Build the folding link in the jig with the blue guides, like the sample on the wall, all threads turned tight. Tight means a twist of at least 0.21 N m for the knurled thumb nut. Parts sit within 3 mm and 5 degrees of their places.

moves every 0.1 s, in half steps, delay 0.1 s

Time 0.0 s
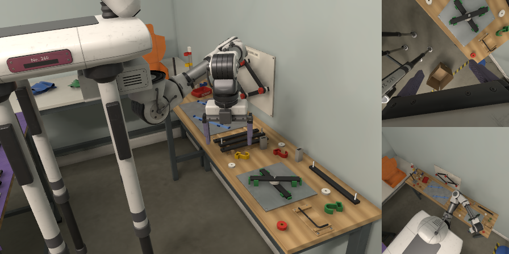C528 R517617445503600502598498479110e529571533

hold
R500506500
R500520500e500518500
R500536500e500536500
R500546500e500546500
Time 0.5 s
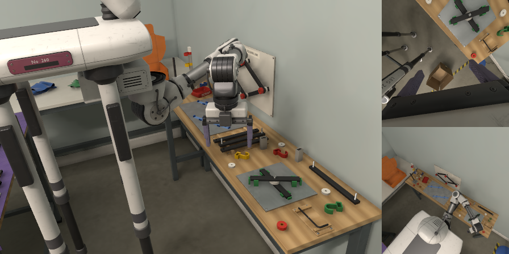C528 R517622445503600502598498479110e530575533

R500546500e500546500
R500538500e500542500
R500524500e498528499
hold
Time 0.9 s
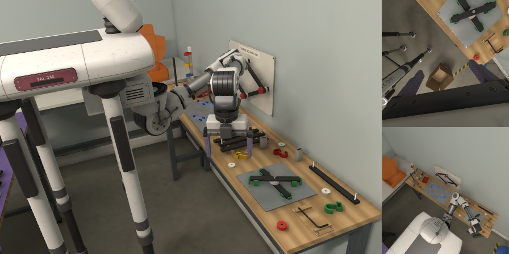C528 R517630445502600502598498479110e529584533

hold
hold
hold
hold
B500500502
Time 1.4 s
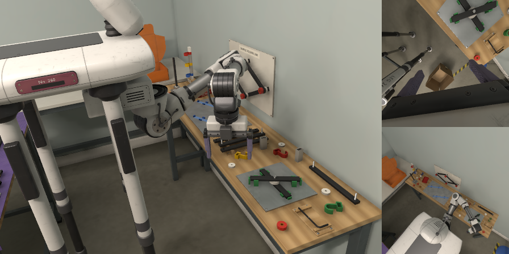C528 R517630445503600502598498479110e529584533

B502501509
B504503519
B506505530
B508506540
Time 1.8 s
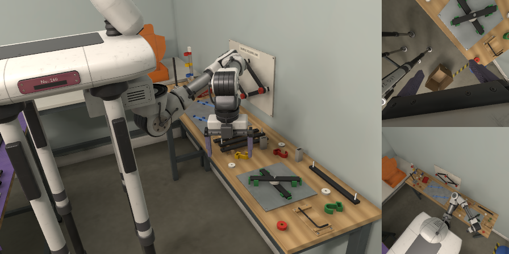C528 R519630451502600502598498482110e527584541

B510507549
B512508557
B514510564
B515511570
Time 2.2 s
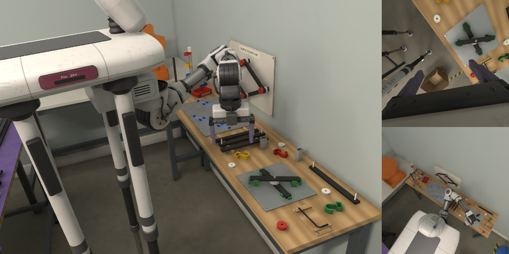C528 R523630474502600503600498497110e517584566

B515512574
B515512577
B515512578
B515512578
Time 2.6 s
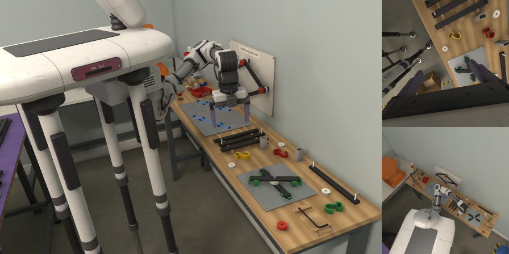C528 R523630509501600503598498520110e496584598

B515512576
B515511572
B514510567
B512509561
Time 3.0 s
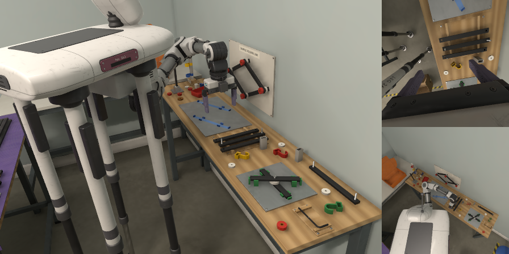C528 R516630542501600503591498541110e471584623

B511508554
B509507545
B507505535
B505504525
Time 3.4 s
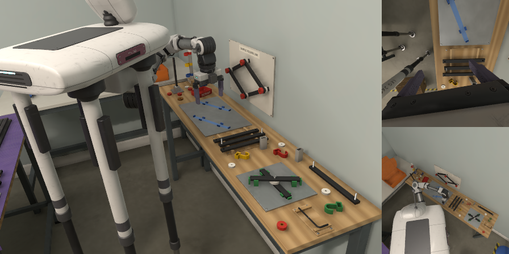C528 R507630564500600503584498554110e452584635

B503502515
hold
hold
hold
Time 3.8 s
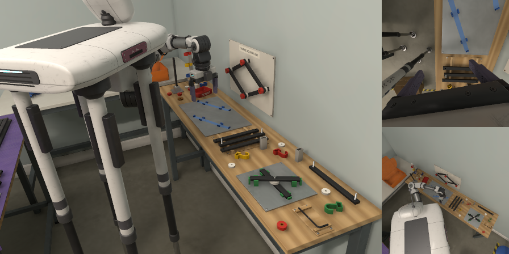C528 R504630569500600503582498557110e448584637

hold
hold
E495499
E474495
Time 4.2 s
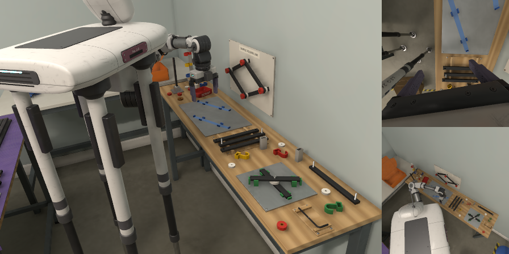C528 R504630569500600503582498557110e448584637

E442488
E409482
E388478
E385477
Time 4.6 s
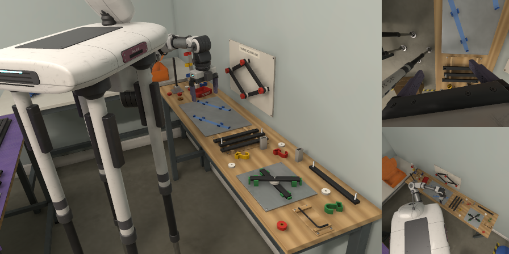C528 R504630569500600503582498557110e448584637

E401481
E434487
hold
hold
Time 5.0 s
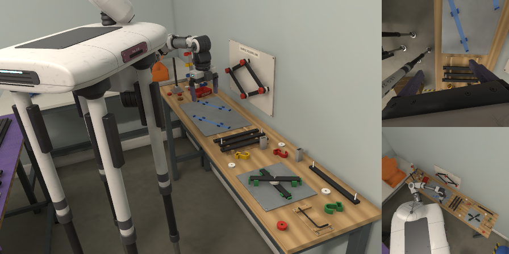C528 R504630569500600503582498557110e448584637

hold
hold
hold
hold
R504498500500488500460
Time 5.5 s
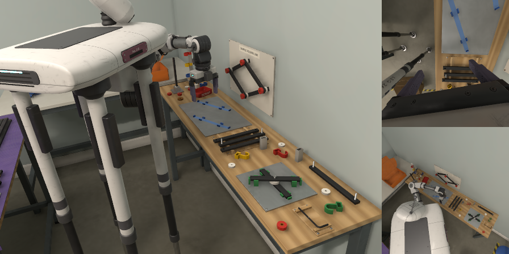C528 R504630569500600503582498557110e448584637

R509496500500474500460
R519492498501462503460
R529488494504458506500
R541486484510486511460
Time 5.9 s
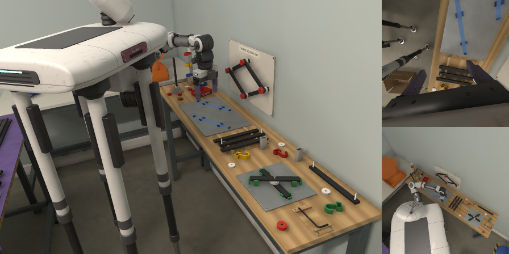C528 R508628568497600504565499576083e451578634

R548488474514522513460
R542492473514544513462e581482457
R530496479513552511500
R522496482512554508500
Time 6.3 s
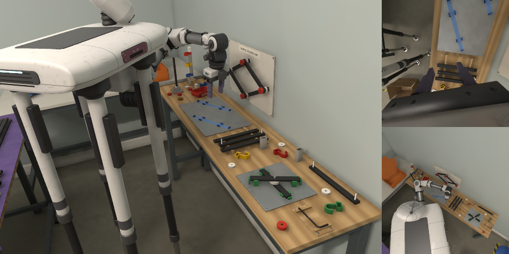C528 R516626563490598516582499557040e467574626

R522498482513554506500
R521500484513554504500e542498473
R521500484512554503500e534498476
R520498485513554502500e530500479
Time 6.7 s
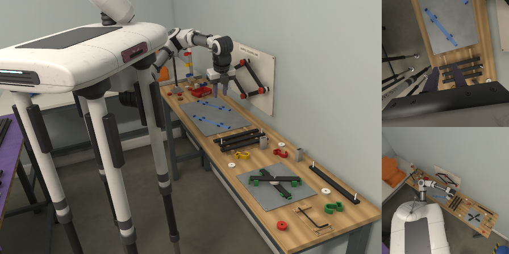C528 R521626560495596528598499520032e476575621

R521500484511554501500e527504482
R521500484512554499500e523504484
R521502484512554499500e520504487
R521504484512556497500e516504490
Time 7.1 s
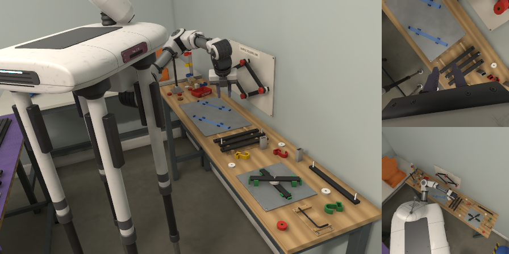C528 R525626556508593536598500479032e481575617

R522506482512554494500e512506493
R522508482512554494500e509506495
R524510483512554493500
R525514481511554492500
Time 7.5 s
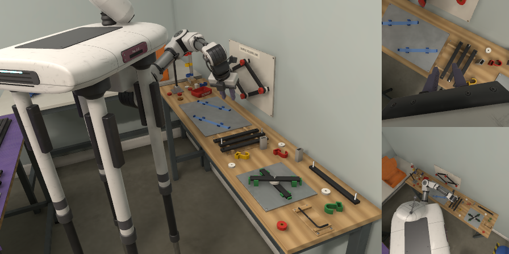C528 R530628552527589537582500442032e484577616

R525518481511554490500
R527526480511554487500
R527536480509552486500e494522517
R528552483508550484500e490526520
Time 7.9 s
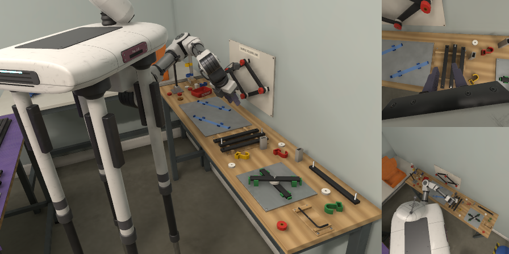C528 R536633548547583529553500415032e484581618

R529566485510546480500
R525584490508534479500
R520594496506518483500
R514590502504504487500
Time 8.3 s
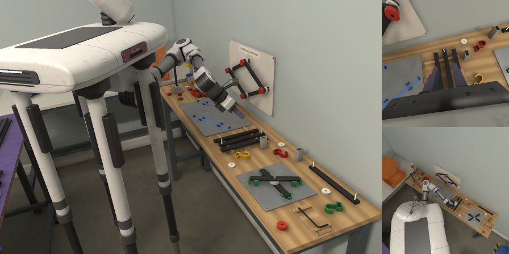C528 R541650546564574520529500404032e484589621

R510578507503496490500
R505558507502494492500
R502538505501494494500
R501520503
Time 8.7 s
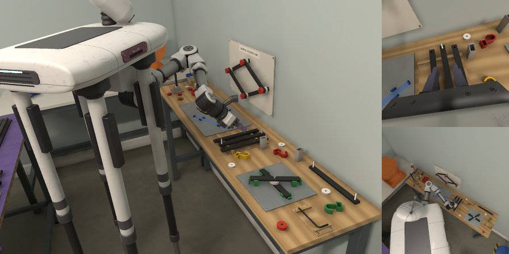C528 R543663547568569523532500405032e489597619

hold
hold
hold
R511512505
R520526510
